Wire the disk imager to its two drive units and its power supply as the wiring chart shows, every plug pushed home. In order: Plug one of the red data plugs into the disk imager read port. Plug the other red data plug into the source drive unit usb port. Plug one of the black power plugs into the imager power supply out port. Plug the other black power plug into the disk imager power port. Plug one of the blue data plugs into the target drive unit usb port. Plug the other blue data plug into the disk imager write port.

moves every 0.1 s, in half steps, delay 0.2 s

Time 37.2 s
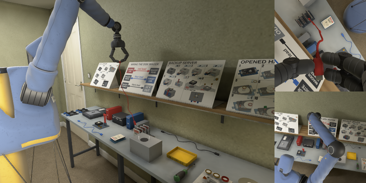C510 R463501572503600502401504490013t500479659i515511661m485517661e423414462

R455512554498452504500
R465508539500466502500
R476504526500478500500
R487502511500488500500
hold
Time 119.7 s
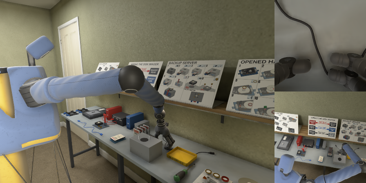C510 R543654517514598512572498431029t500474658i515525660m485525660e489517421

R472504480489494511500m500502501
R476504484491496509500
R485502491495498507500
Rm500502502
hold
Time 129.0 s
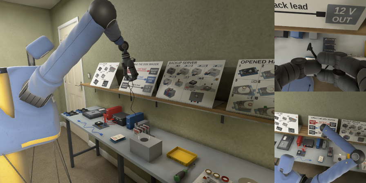C510 R486537558518597516568499426000t500491659i515504661m485505659e461447436

R451530553e515504551
R450532551500500502500e515506551
R452528549500500502500
R458526544
R465522537500500502500
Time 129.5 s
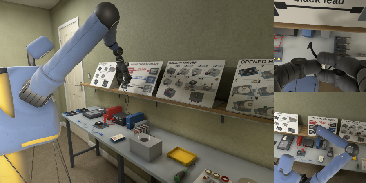C510 R473545573516598515568500426000t500491659i515504661m485505659e462445452

R473516529
R478510520
R487504509
hold
hold
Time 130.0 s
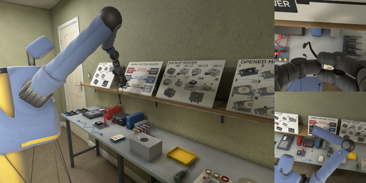C510 R464551582515598514567500426000t500491659i515504661m485505659e464446463

hold
hold
hold
hold
hold
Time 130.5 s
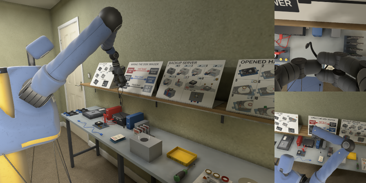C510 R464551582515598515568500426000t500491659i515504661m485505659e464446463

hold
hold
hold
hold
hold
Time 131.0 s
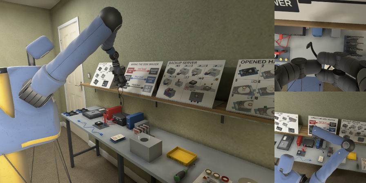C510 R464551582515598515568500426000t500491659i515504661m485505659e464446463

hold
hold
hold
hold
hold
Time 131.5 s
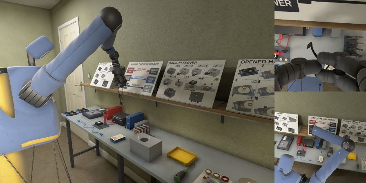C510 R464551582515598515568500426000t500491659i515504661m485505659e464446463

hold
hold
hold
hold
hold
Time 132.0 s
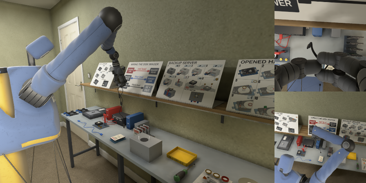C510 R464551582515598515568500426000t500491659i515504661m485505659e464446463

hold
hold
hold
hold
hold
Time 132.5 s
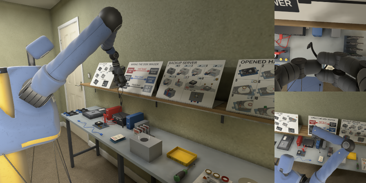C510 R464551582515598515568500426000t500491659i515504661m485505659e464446463

hold
hold
hold
hold
hold
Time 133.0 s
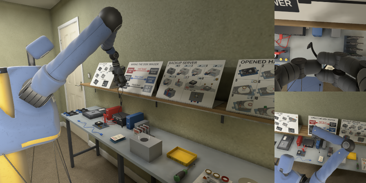C510 R464551582515598515568500426000t500491659i515504661m485505659e464446463

hold
hold
hold
hold
hold
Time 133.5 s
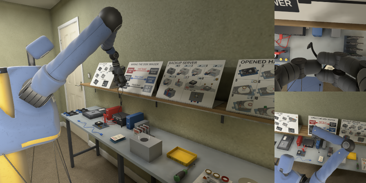C510 R464551582515598515568500426000t500491659i515504661m485505659e464446463

hold
hold
hold
hold
hold
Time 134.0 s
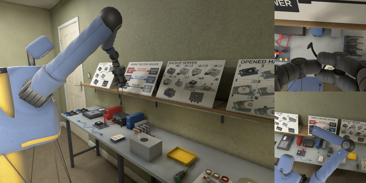C510 R464551582515598515568500426000t500491659i515504661m485505659e464446463

hold
hold
hold
hold
hold
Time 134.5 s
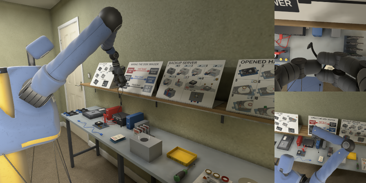C510 R464551582515598515568500426000t500491659i515504661m485505659e464446463

hold
R485500509498500500500
R473502517
R466502523498500500500e496496526
R462502526498500502500e495496531
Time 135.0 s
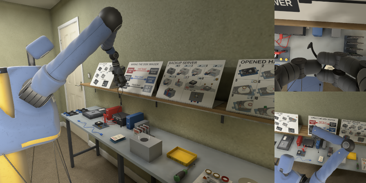C510 R463552583515598514568500426000t500491659i515504661m485505659e464446465

R458504526498500502500e497498532
R456506528498498502500e497500536
R456504528498498502500
R454504528498500504500
R454506528
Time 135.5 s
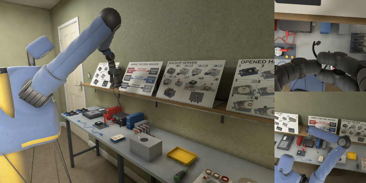C510 R453553590514598512568500427000t500491659i515504661m485505659e462444474

R454506528498500502500
R456506528498500502500
R457506530498500502500
R456506528498500502500
R458508528498500502500e492500539
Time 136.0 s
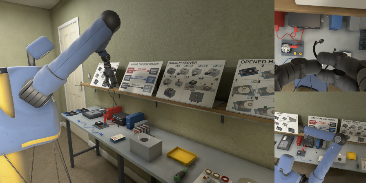C510 R441556597511599510568500427000t500491659i515504661m485505659e460444486

R462514526498500504500
R464518523
R470524519498500502500
R473530515
R481532512
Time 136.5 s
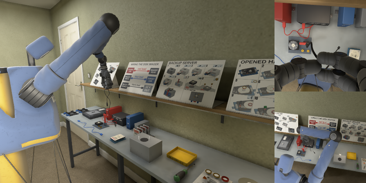C510 R431559604509599509568500427000t500491659i515504661m485505659e458445497

R487532509500500502500
R488534505
R492532505
R492524505500500500500
R492518503
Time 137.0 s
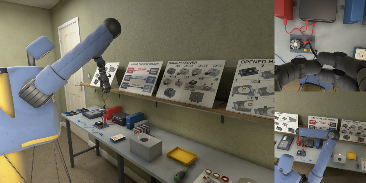C510 R426569607508599507568500427000t500491659i515504661m485505659e460450504

hold
R496500500
hold
hold
hold
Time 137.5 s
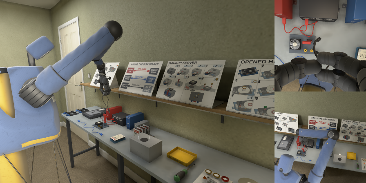C510 R425573607507599507568500426000t500491659i515504661m485505659e461452506

hold
hold
hold
hold
hold
